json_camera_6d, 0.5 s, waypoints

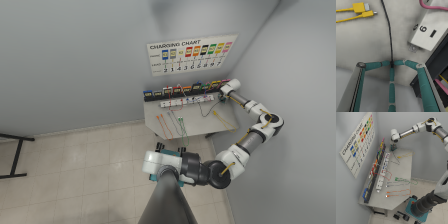R 513 -110 1182, 14 28 95, -1 -96 29, 16, tips 0 -14 199, 12 7 199, -13 8 199. Base. Camera 1078, -1 -36 -93
{"arm": {"position": [0.513, -0.110, 1.182], "rotation": [-0.990, 0.051, 0.134, -0.011, -0.958, 0.286], "gripper": 0.016, "thumb": [0.000, -0.014, 0.199], "index": [0.012, 0.007, 0.199], "middle": [-0.013, 0.008, 0.199]}, "base": [0.000, 0.000, 0.000]}

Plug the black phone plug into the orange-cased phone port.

{"arm": {"position": [0.513, -0.109, 1.184], "rotation": [-0.990, 0.051, 0.132, -0.011, -0.957, 0.288], "gripper": 0.000, "thumb": [0.000, -0.005, 0.197], "index": [0.002, 0.001, 0.196], "middle": [-0.003, 0.002, 0.196]}, "base": [0.000, 0.000, 0.000]}
